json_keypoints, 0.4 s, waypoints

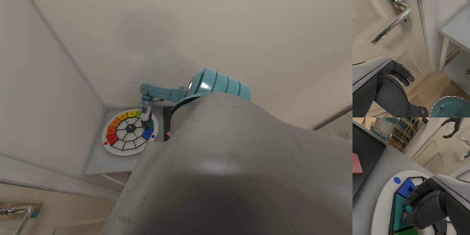R 356 -442 44, 0 0 -100, 0 100 0, 9, tips 15 34 124, 24 59 125, 6 58 125. L 312 109 172, -37 -30 -88, -87 -22 44, 60, tips 15 -9 124, 21 -84 125, 4 -84 125. Base. Head -73 52. Camera 57 -72 672, 18 -59 -78, -96 -29 0
{"right": {"points": [356.6, -442.5, 164.4, 356.3, -457.1, 44.4, 356.3, -427.7, 44.4], "thumb": [14.8, 34.0, 123.9], "index": [23.6, 59.0, 125.2], "middle": [5.9, 57.8, 125.2]}, "left": {"points": [355.9, 144.6, 277.4, 276.9, 100.1, 189.3, 346.3, 117.5, 154.3], "thumb": [15.0, -9.3, 124.2], "index": [21.1, -83.8, 125.4], "middle": [4.2, -84.1, 125.0]}, "base": [0.0, 0.0, 0.000], "head": [-1.275, 0.902]}

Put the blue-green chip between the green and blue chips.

{"right": {"points": [354.6, -442.5, 178.3, 354.2, -466.9, 58.3, 354.2, -417.8, 58.4], "thumb": [14.7, 22.0, 123.8], "index": [23.5, 69.5, 125.1], "middle": [6.0, 67.7, 125.1]}, "left": {"points": [356.0, 144.5, 277.5, 276.8, 99.9, 189.5, 346.6, 117.3, 154.3], "thumb": [14.9, -9.1, 124.0], "index": [21.1, -84.1, 125.4], "middle": [4.2, -84.1, 124.9]}}
